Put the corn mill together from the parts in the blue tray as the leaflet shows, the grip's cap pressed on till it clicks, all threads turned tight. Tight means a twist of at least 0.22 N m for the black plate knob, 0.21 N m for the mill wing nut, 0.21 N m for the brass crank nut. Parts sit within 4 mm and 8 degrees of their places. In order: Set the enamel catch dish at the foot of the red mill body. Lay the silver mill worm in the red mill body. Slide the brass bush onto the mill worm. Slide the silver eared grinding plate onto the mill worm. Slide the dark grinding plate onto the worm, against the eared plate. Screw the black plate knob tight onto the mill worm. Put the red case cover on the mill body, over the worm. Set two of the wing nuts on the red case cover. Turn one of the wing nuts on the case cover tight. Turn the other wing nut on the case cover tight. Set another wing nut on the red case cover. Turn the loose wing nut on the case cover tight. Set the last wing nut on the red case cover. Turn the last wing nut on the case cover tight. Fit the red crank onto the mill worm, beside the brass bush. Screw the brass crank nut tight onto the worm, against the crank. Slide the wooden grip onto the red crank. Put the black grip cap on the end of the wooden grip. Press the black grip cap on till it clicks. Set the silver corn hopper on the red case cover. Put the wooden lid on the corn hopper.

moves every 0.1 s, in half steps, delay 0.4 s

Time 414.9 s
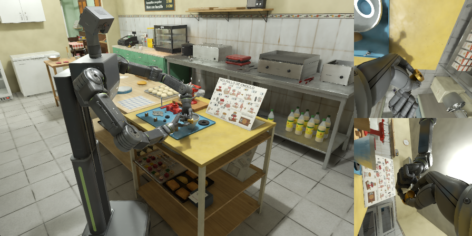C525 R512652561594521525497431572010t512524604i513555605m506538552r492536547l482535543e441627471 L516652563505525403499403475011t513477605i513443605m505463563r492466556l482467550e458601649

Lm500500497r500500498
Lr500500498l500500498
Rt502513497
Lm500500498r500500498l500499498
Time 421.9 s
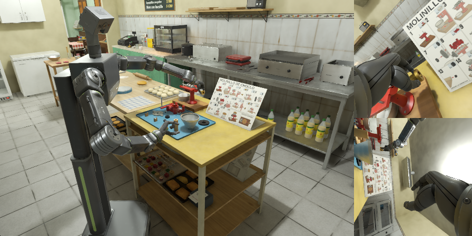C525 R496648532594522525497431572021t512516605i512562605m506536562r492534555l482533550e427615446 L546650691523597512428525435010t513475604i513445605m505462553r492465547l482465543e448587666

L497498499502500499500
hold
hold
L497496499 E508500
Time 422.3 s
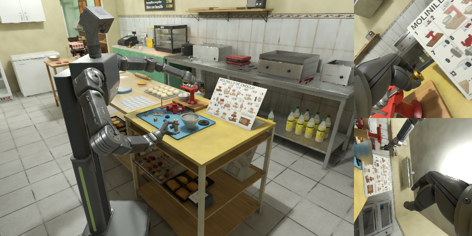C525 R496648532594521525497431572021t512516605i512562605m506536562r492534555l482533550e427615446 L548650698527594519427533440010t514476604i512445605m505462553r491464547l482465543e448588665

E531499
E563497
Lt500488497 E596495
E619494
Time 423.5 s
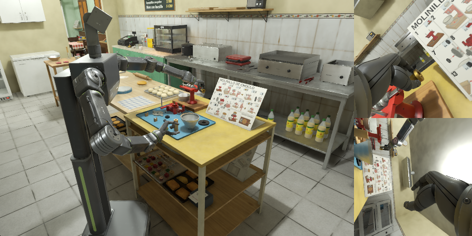C525 R496648532594521525497431572021t512516605i512562605m506536562r492534555l482533550e427615446 L548650698528594519427534440010t513476604i513445605m505462553r491464547l482465543e449589665

hold
hold
Lt500486495i503514495
L495498502500502500500t501478492i504522491
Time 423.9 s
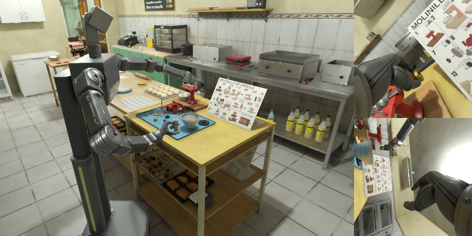C525 R496648532594521525497431572021t512516605i512562605m506536562r492534555l482533550e427615446 L548650698528594519427534440010t513476604i513445605m505462553r491464547l482465543e449589665

L493500505502504501500t502475490i505524489
L491500509i504524490
L490500511502504501500t503474490
L490498511
L488498510
L488498510
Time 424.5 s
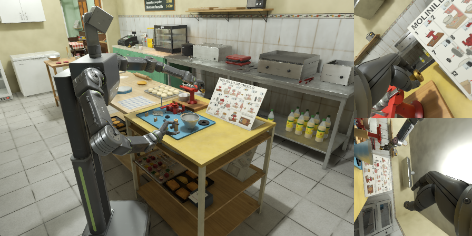C525 R496648532594521525497431572021t512516605i512562605m506536562r492534555l482533550e427615446 L547650698528594519427534441009t512476604i513446605m505462553r491464547l482465543e448589666

L488498510
L488498510
L486496509
L486496509
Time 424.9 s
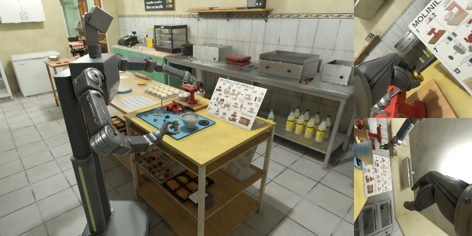C525 R496648532594521525497431572021t512516605i512562605m506536562r492534555l482533550e427615446 L546651701527594519426534442009t512475604i513446605m505462553r491464547l482465543e447589667

L486496509
L486498509
L488498510
L488498510
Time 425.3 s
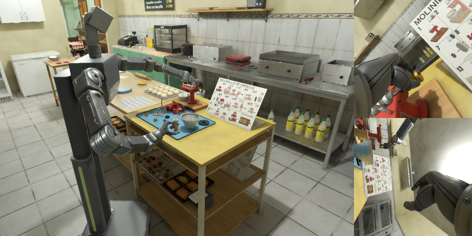C525 R496648532594521525497431572021t512516605i512562605m506536562r492534555l482533550e427615446 L545651703527594519426534442009t512475604i513446605m505462553r491464547l482465543e446588668

L487496511
L485496510
L486496509
L486496509
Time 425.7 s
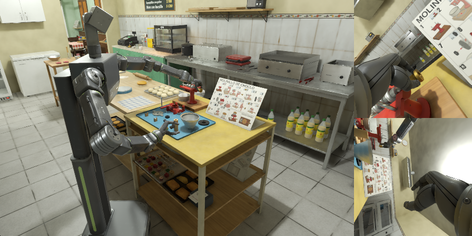C525 R496648532594521525497431572021t512516605i512562605m506536562r492534555l482533550e427615446 L543651704527594519425534442009t512475604i513446605m505462553r491464547l482465543e445588669

L488498510
L489498508
L491498504
hold
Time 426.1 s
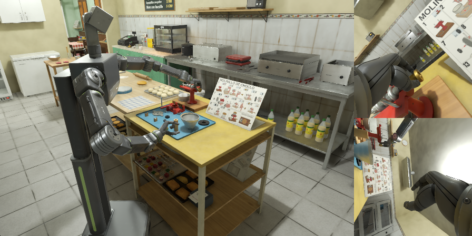C525 R496648532594521525497431572021t512516605i512562605m506536562r492534555l482533550e427615446 L541651706527594519425534442009t512475604i513445605m505462553r491464547l482465543e444588670

hold
hold
L496494498502502501500
L495490497
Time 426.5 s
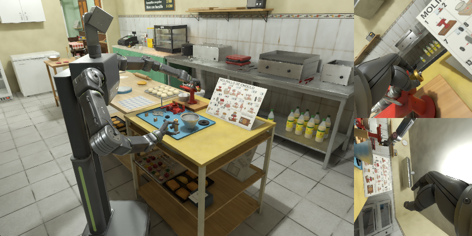C525 R496648532594521525497431572021t512516605i512562605m506536562r492534555l482533550e427615446 L540651708527594519425534442009t512475604i513445605m505462553r491464547l482465543e443588670

L494488499
L494486499
hold
hold
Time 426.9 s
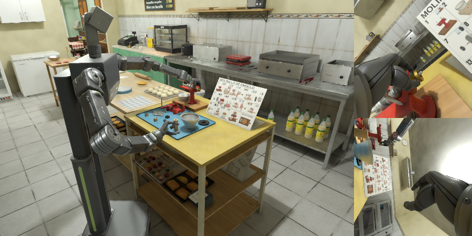C525 R496648532594521525497431572021t512516605i512562605m506536562r492534555l482533550e427615446 L540650708527594520425534443009t512475604i513445605m505462553r491464547l482465543e442588671

hold
hold
hold
L496494500
